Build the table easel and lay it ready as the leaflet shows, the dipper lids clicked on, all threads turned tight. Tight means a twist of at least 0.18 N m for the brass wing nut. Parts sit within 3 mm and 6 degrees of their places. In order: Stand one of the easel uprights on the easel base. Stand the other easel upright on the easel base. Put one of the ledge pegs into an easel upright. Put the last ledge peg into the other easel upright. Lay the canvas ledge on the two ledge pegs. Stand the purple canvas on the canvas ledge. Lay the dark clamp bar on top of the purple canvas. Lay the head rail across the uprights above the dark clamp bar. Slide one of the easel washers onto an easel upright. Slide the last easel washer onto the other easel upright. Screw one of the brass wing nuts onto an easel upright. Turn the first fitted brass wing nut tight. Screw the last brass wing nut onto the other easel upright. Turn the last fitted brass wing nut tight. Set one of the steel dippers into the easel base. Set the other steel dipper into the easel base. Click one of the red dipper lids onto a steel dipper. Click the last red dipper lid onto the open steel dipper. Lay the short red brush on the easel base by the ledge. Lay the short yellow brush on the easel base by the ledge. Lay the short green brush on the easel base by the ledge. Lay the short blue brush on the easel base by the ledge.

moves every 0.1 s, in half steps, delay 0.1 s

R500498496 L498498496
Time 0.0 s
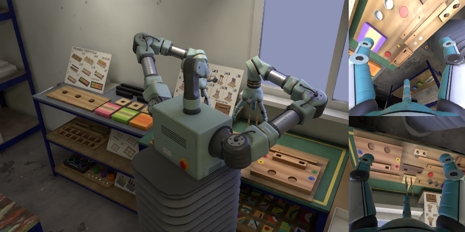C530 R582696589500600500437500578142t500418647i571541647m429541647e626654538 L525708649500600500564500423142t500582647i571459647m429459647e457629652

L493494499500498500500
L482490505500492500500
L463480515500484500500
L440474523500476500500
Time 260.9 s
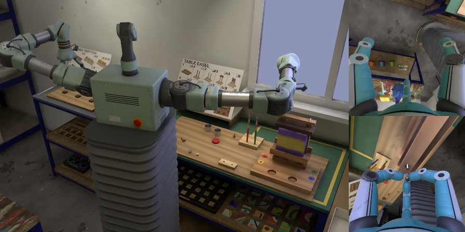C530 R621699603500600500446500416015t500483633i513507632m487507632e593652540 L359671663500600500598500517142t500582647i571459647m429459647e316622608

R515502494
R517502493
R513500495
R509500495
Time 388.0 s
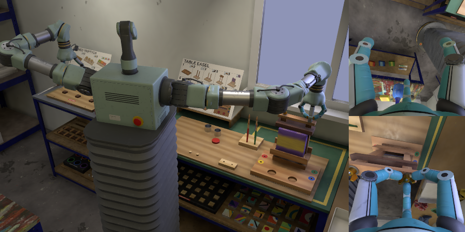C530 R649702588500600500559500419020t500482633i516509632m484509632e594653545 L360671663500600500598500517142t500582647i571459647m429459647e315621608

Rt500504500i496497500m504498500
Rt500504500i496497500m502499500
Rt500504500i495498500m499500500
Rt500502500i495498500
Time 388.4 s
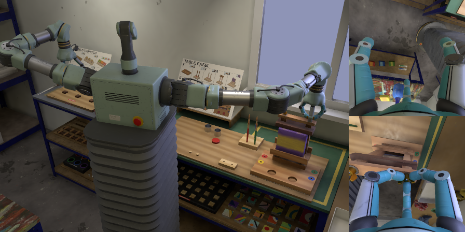C530 R649702587500600500559500419013t500486633i513506633m486508633e594653545 L359671663500600500598500517142t500582647i571459647m429459647e315621608

R497498499500524500500t500499500i494498499
R498498496500568500500i494498499
R498498496500608500500i493498499
R498498496500632500500t500501499i497500498m501499499
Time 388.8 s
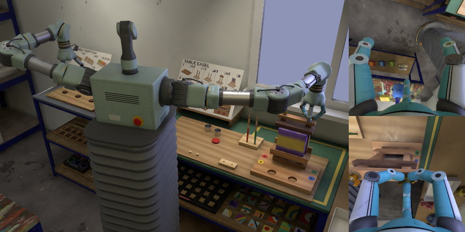C530 R650702587500600500534500406012t500485633i510504634m485508633e594653545 L360671663500600500598500517142t500582647i571459647m429459647e315621608

R498498496500640500500t500504498i494498495m505497497
R496498497500644500500t500507496i490497492m510495494
R496496497502644499500t500508495i488496491m512494493
R496496497502644499500
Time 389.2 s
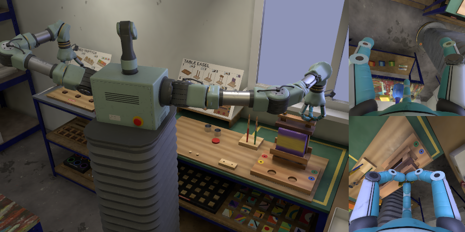C530 R650703587500600500456500410009t500488632i509502632m486509632e594654546 L360671663500600500598500517142t500582647i571459647m429459647e315621608

R496496497502642499500t500506496m510493493
R496496497502642499500
R495496496500642500500
R495496496500644500500i488498492
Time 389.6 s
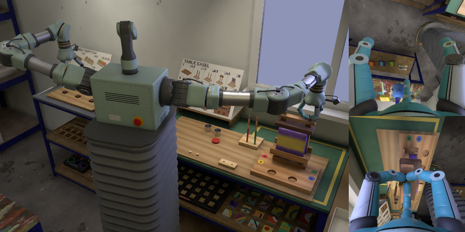C530 R650703587500600500405500469009t500488632i509502632m486509632e594654545 L360671663500600500598500517142t500582647i571459647m429459647e315621608

R496496497500644500500
R496496497500644500500
R495496498502644499500
R495496498502644499500
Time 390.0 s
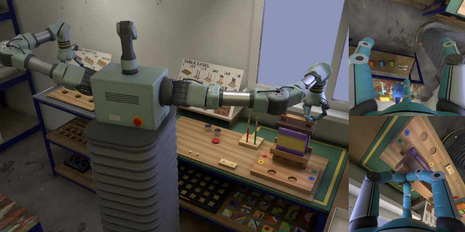C530 R649703587500600500412500547009t500488632i509502632m486509632e594654545 L360671663500600500598500517142t500582647i571459647m429459647e315621608

R495496498500642500500
R496496497500642500500
R497496499500642500500
R497496499500644500500
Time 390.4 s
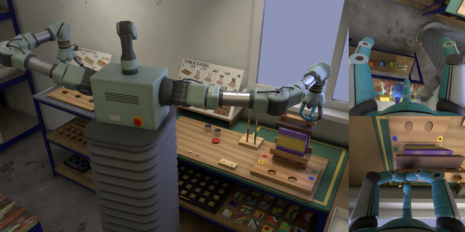C530 R649703587500600500473500596009t500489632i509502632m486509632e594655545 L359671663500600500598500517142t500582647i571459647m429459647e315621608

R497498499502644499500
R496498497502644499500
R498498496500644500500
R499498498500644500500e500500504 Le501500502
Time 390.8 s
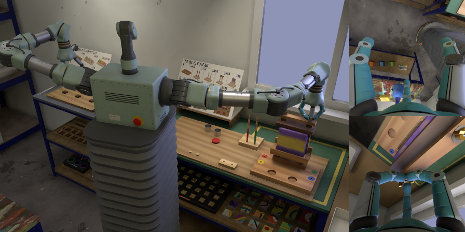C530 R649703587500600500551500586009t500489632i510502632m486509632e594655545 L359671663500600500598500517142t500582647i571459647m429459647e315621608

R499498498500638500500i487499492m509492493
R499498498502628499500
R501498497502614499500
R500498496501582502500
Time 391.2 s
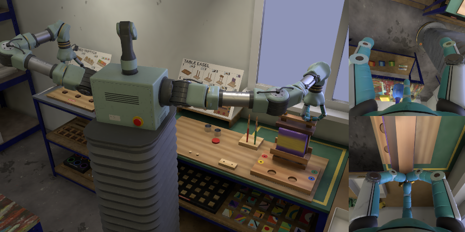C530 R649703588501600500595500530009t500489632i509502632m486509632e594655545 L359671663500600500598500517142t500582647i571459647m429459647e316621608

R498498496501546502500
hold
R498498496500506500500
hold
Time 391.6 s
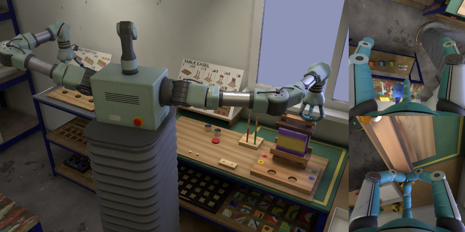C530 R649703588500600500600500510009t500489632i510501632m486509632e594655546 L360671663500600500598500517142t500582647i571459647m429459647e316621608

Rt500506495i487500492m509491492
hold
Rt500503497i493499496m505495496
Rt500501500i499500500m501499500
Rt500499500i501501500m499501500
Rt500497500i502502500m498501500
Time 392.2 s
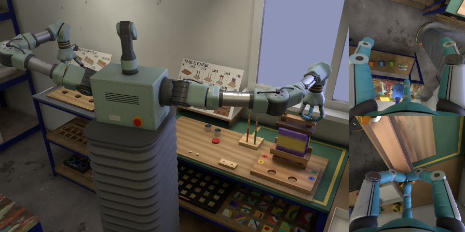C530 R649703588500600500600500509010t500488632i511501633m486510632e594655546 L359671663500600500598500517142t500582647i571459647m429459647e316621608

Rt500496500i503503500m496502500
Rt500492500i508507499m493503500
Rt500487500i515513499m489506500
Ri515513499m492504500
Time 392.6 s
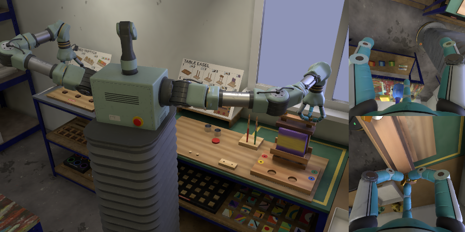C530 R649703587500600500600500510028t500479632i519507632m479513632e594656546 L359671663500600500598500517142t500582647i571459647m429459647e316621608

Rt500493501i512512500m497501501
Ri503505500m500499500
Ri497500501
Ri495497501
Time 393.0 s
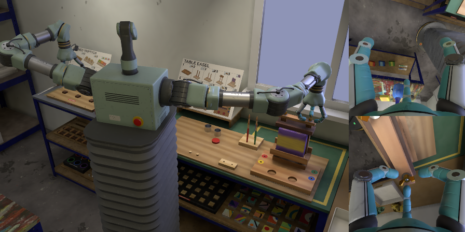C530 R649703587500600500600500510043t500472633i528517632m476514632e594656546 L360671663500600500598500517142t500582647i571459647m429459647e316621608

hold
hold
hold
R496494497
R496488497
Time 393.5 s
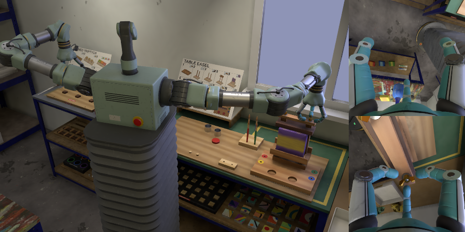C530 R649703587500600500600500510040t500472633i524514633m476514632e594656546 L360671663500600500598500517142t500582647i571459647m429459647e316621608

R496482497
R497476499
R497472499
R497470499
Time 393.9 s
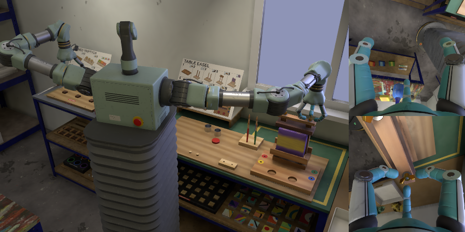C530 R649700587500600500600500510040t500472633i524514633m476514632e594655546 L360671663500600500598500517142t500582647i571459647m429459647e316621608

R498470496
R498474496
R498480496
R498484496
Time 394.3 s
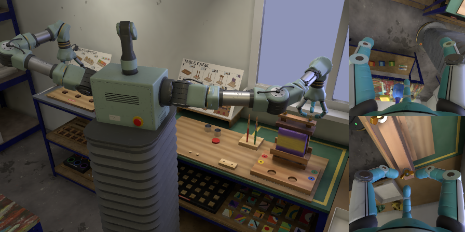C530 R649696587500600500600500510040t500472633i524514633m476514632e594654547 L360671663500600500598500517142t500582647i571459647m429459647e316621608

hold
hold
hold
hold
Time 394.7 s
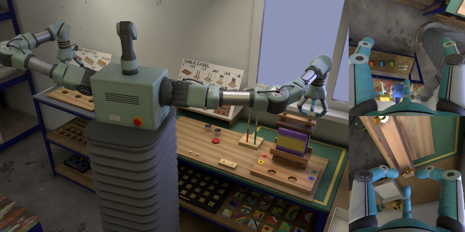C530 R649695587500600500600500510040t500472633i524514633m476514632e594654548 L360671663500600500598500517142t500582647i571459647m429459647e316621608

hold
R497500499500476500500
R496504497499450498500
R496506497499432498500
R496508497499428498500
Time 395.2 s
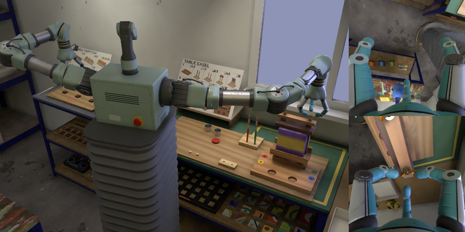C530 R649696587500600500595500530040t500472633i524514633m476514632e594654547 L360671663500600500598500517142t500582647i571459647m429459647e316621608

R496508497500448500500
R497508499
R497512499
R497516499
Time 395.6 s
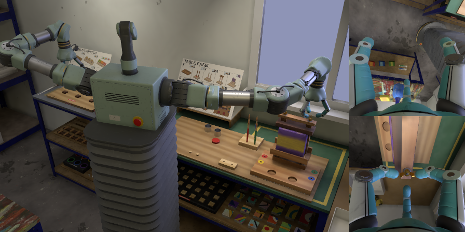C530 R649698587500600500586500551040t500472633i524514633m476514632e594654546 L359671663500600500598500517142t500582647i571459647m429459647e316621608

R499520498
R498520496
R498516496
R496510497t500504500i496498500m503498500
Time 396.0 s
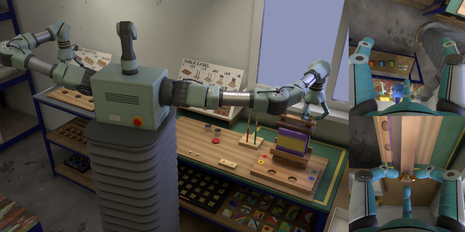C530 R649701587500600499586500551040t500472633i524514633m476514632e594655545 L360671663500600500598500517142t500582647i571459647m429459647e316621608

R497504499t500505500m504498500
Rt500505500i496497500
Rt500503500i496497500m504498500
Rt500503500i496497500m504498500
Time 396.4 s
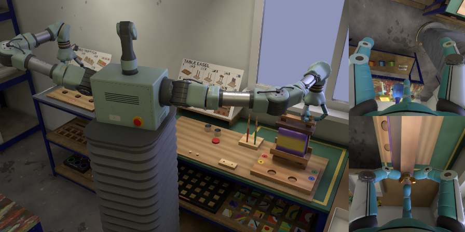C530 R649702587500600500586500551030t500477633i520511633m480512632e594655545 L360671663500600500598500517142t500582647i571459647m429459647e316621608

Rt500503500i495498500m504498501
Rt500504500i495498500m504498501
Rt500504500i495498500m504497500
Rt500504500i495497500m505497500
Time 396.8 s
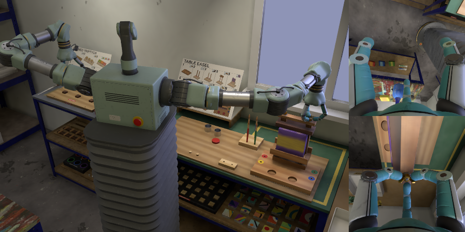C530 R649702587500600500586500551019t500482633i514509633m485509633e594655545 L360671663500600500598500517142t500582647i571459647m429459647e316621608

Rt500504500i495497500m505497500
Rt500505499i500500499m505497499
Rt500505499m500500499
Rt500505499m500500499
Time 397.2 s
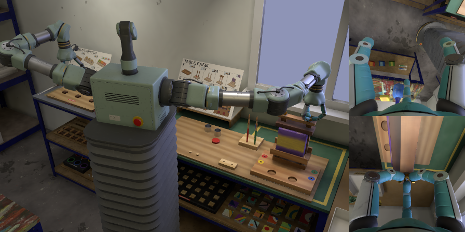C530 R649702587500600500586500551013t500486633i513507633m487508634e594655545 L359671663500600500598500517142t500582647i571459647m429459647e316621608

Rt500501498i495498498m504497497
R498498496t500503497i492495496m509494495
Ri493496496
Rt500505496i493497496m509495494
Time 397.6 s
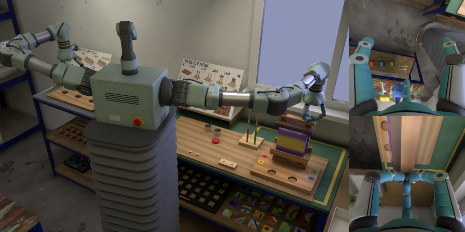C530 R649702587500600500586500551011t500486633i511505632m487507633e594655545 L359671663500600500598500517142t500582647i571459647m429459647e316621608

Rt500506496i492498496m510495494
Rt500507495i491497495m511494493
Ri490497494m512494492
Rm513493491
Rt500507495m513494492
hold
R499498498500510500500
R499498498502534499500
R499498498502542499500
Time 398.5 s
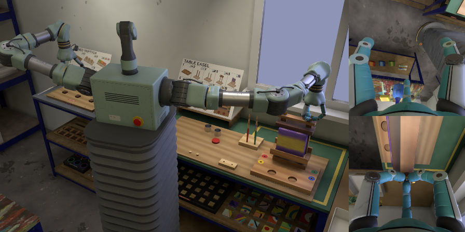C530 R649702587501600500589500546010t500488632i511504632m487507633e594655545 L359671663500600500598500517142t500582647i571459647m429459647e316621608

R498498496500532500500i489498493
R498498496501516502500
Ri488500493m512492491
hold
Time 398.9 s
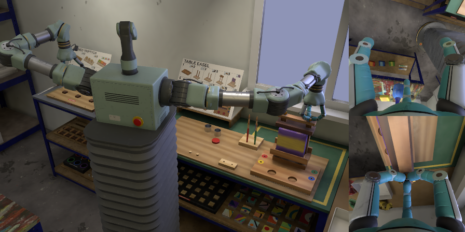C530 R649702587500600500595500533009t500488632i512504632m489507633e594655545 L359671663500600500598500517142t500582647i571459647m429459647e316621608

hold
Ri487500492m511492491
hold
hold
R498500496
Rt500505496i486501492m511491491
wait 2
Rt500504498i491498495m508493494
Rt500501499i496500498m503497498
Rt500499500i501500500m499500500
Rt500498500i502501500m498501500
Rt500496500i503502500m497502500
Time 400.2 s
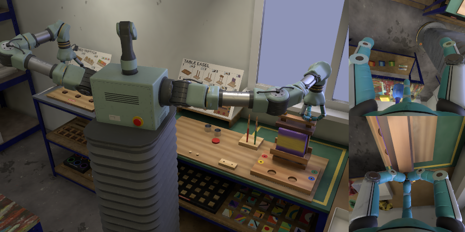C530 R649702587500600500595500532011t500487632i513503632m488508633e594655545 L359671663500600500598500517142t500582647i571459647m429459647e316621608

Rt500495500i503503500m496503500
Rt500488501i511509501m490506500
Rt500488501i513512501m490505500
Ri512511500
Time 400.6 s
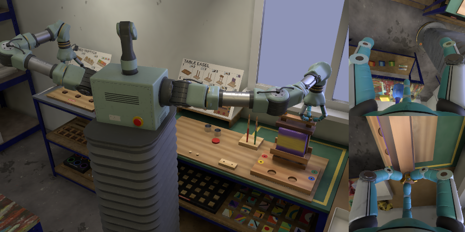C530 R649702587500600500595500532033t500475633i522511632m479513633e594655545 L360671663500600500598500517142t500582647i571459647m429459647e316621608

Ri504504500
Ri499500500
hold
Ri498498500
Ri499499500
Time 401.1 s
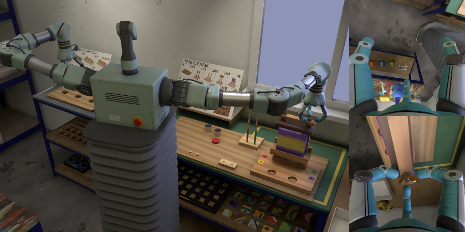C530 R649702587500600500595500532041t500472633i525514632m476514633e594655545 L360671663500600500598500517142t500582647i571459647m429459647e316621608

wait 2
R497494499
R497490499
R497482499
R499476498
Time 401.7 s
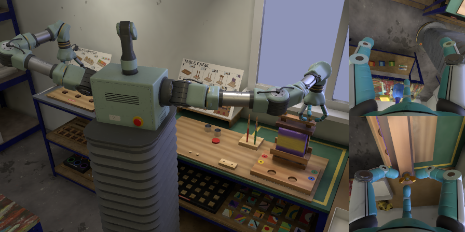C530 R649701587500600500595500532040t500472633i525514632m476514633e594655545 L360671663500600500598500517142t500582647i571459647m429459647e316621608

R499472498
R498470496
R497472499
R497476499
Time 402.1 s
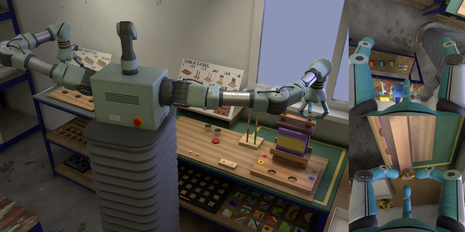C530 R649697587500600500595500532040t500472633i525514632m476514633e594654546 L360671663500600500598500517142t500582647i571459647m429459647e316621608

R497482499
R497486499
hold
hold
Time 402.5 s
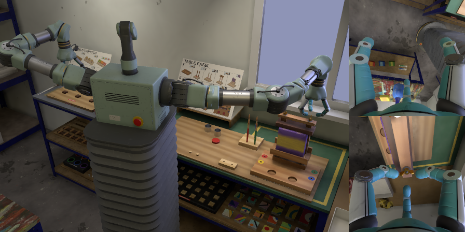C530 R649695587500600500595500532040t500472633i525514632m476514633e594654547 L360671663500600500598500517142t500582647i571459647m429459647e316621608

hold
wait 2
R498498496499458498500
R498500496499416498500
R498500496499382498500
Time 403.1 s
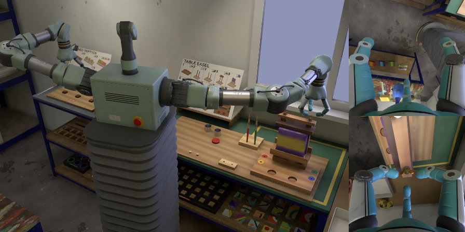C530 R649695587500600500591500542040t500472633i525514632m476514633e594654547 L360671663500600500598500517142t500582647i571459647m429459647e316621608

R496500497498370501500
R497500499498366501500
R497502499498366501500
R497502499500366500500
